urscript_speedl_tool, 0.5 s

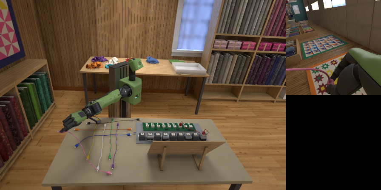R -381 615 705, -73 46 -50, 7 -68 -73, 2, tips 16 34 124, 16 58 126, 7 45 63, -10 43 56. Base. Camera 1801, 3 47 88, 100 -6 0

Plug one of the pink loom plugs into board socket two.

speedl(in_tool([-0.042, 0.046, -0.031, 0.00, 0.00, 0.00]), a=5)
rq_move(255)
set_thumb([0.000, 0.000, 0.000])
set_index([0.000, 0.000, 0.000])
set_middle([0.000, 0.000, 0.000])
set_ring([0.000, 0.000, 0.000])
set_base([0.000, 0.000, 0.000])
